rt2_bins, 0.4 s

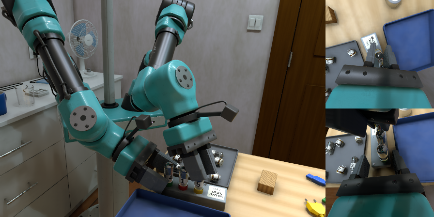R 745 -88 927, 64 65 -41, 71 -70 0, 59. L 812 -39 966, 52 16 -84, 29 -96 0, 23. Camera 1161 -317 1253, -84 43 -34, 45 89 4

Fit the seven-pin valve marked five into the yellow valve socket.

0 109 109 163 128 128 128 94 106 121 163 128 128 128 121
